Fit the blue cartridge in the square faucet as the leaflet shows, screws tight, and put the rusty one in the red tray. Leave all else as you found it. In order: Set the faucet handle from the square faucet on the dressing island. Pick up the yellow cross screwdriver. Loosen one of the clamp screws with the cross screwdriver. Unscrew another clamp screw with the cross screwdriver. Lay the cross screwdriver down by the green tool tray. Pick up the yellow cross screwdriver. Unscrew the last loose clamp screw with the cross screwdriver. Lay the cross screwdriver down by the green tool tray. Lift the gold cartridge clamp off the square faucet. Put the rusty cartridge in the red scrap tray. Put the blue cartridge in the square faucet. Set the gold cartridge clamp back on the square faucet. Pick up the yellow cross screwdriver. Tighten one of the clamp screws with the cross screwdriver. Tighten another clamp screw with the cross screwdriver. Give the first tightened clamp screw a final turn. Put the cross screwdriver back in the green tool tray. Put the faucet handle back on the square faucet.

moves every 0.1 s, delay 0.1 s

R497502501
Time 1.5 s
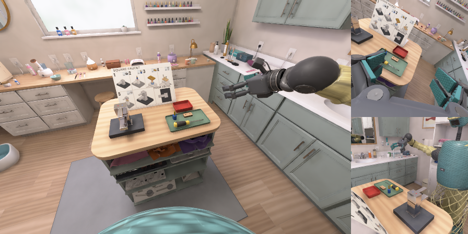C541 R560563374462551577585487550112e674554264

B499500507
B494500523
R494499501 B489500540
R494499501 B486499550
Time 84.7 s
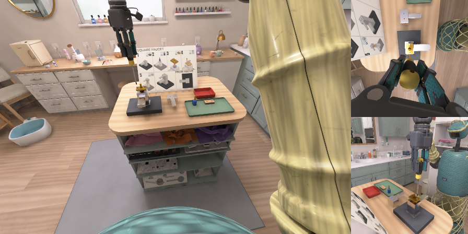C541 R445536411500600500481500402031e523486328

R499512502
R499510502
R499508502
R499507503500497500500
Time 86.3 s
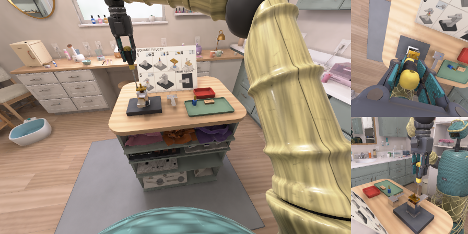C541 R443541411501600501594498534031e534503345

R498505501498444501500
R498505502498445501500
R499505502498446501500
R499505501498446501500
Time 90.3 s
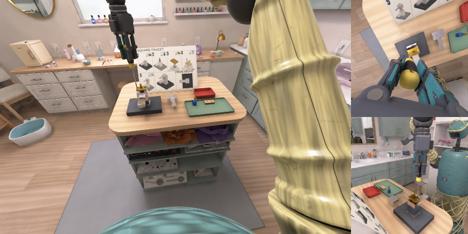C541 R444539412500600500573500432031e529492336

R500501502500556499500
R500501502500550500500e512476478
R500501501500540500500
R499503501500526500500
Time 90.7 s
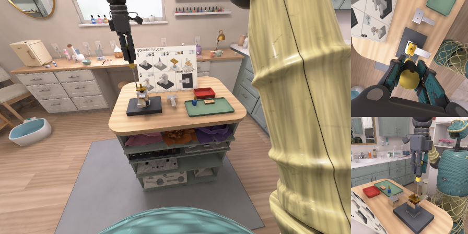C541 R444539411500600500516500401031e525488331

R499508502500511499500
R499510503500496499500
R498506503500481500500
R498504503500466500500
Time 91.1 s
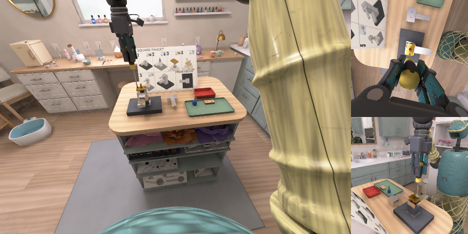C541 R445541411500600501512501401031e524487329

R497504504499454500500
R497504504499446501500
R497504503499444501500e540507513
R497504502500444501500e539507512
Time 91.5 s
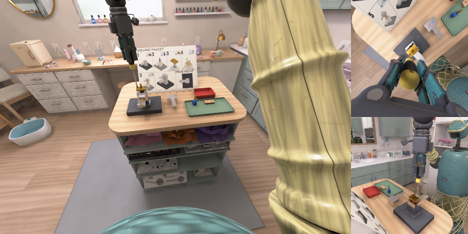C541 R444541412501600500576500435031e528492335

R497504502500444501500e539509513
R497504502499443501500e539511514
R497504502499443501500
R497504502499443501500
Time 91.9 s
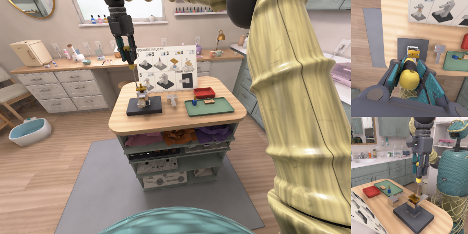C541 R443541411501600501599499512031e531498341

R497504501498443501500
R498504501498444501500
R498504501498444502500
R499504501498443502500
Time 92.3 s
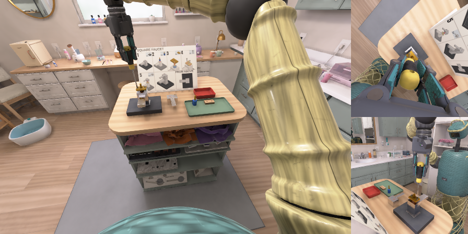C541 R443541411501600502566498575031e534502345

R499504501498445501500
R499504501498446501500
R499504501498446501500
R499505501498446500500
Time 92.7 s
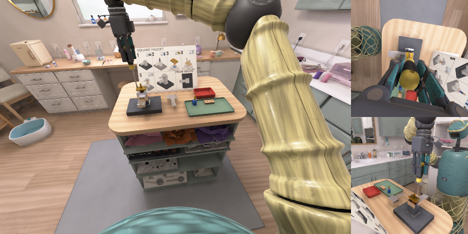C541 R444541410500600502481499598031e537510350

R499505501498446500500
R500505502498445500500
R500505502498446500500
R500505503499446500500
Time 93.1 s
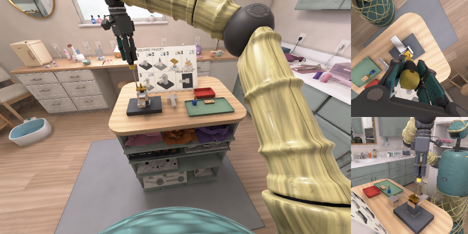C541 R444541410500600501422499563031e538514353

R500505503499446500500
R500505503499450500500
R500505503499469500500
R499505503499488500500
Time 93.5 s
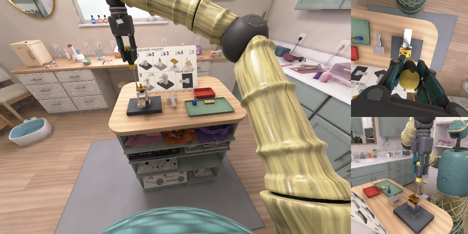C541 R444541410500600501400500493031e539520356

hold
hold
R498500503e526493498
R498496503499503500500e525488495
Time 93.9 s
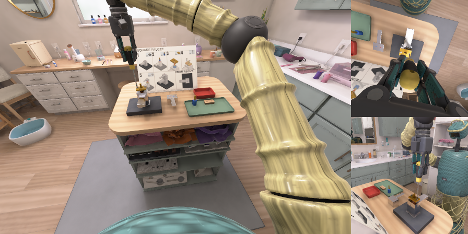C541 R444541410500600500400500491031e538519356

R498496502500521500500e526486494
R498498501500541499500
R498500501500551499500
R497501502500553500500
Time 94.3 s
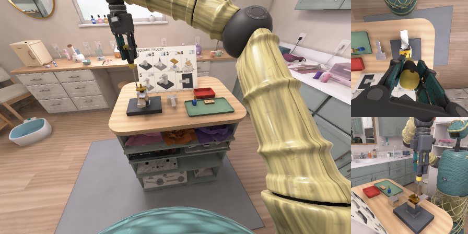C541 R444539410500600500405500532031e537515354

R497501502500553500500
R497501502500553500500
R497501503500553500500
R497502503500553500500
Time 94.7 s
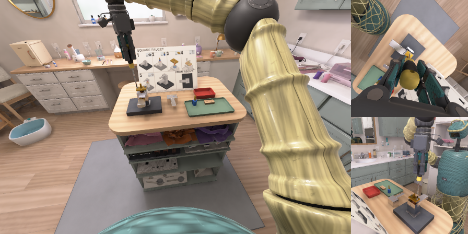C541 R444539410500600500466500594031e536509350

R498501503500553500500
R498501504500555500500
R498501504500555500500
R498501504500555500500
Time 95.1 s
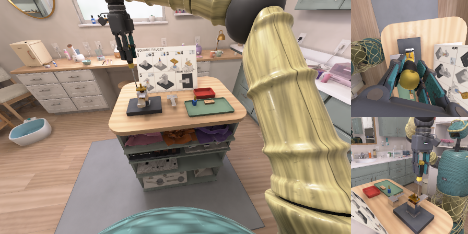C541 R443539411500600500545500589031e534503346

R499501504500555500500e521480486
R499501503500556499500e520479485
R499501503499556499500
R499501504500555500500
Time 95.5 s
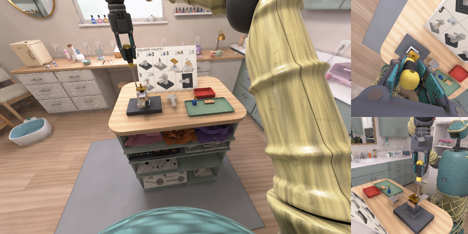C541 R443539411500600500596500528031e531497341

R500502504500556500500
R501501503500556499500e517477482
R500501502500556499500
R500501502500555499500
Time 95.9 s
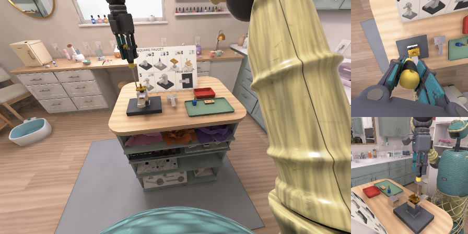C541 R444539412500600500585500447031e527491334

R500501502500556499500
R500501502500556499500
R500501502500549500500e519484487
R500501502500539500500e525489493
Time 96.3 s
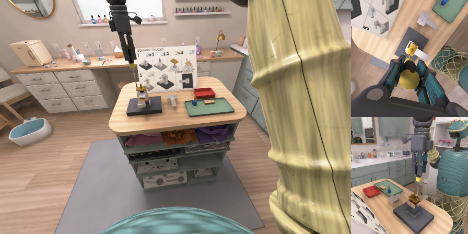C541 R444539412500600500529500404031e524487330

R501505502500525499500
R500509502
R498508502500494500500
R497505503500480500500
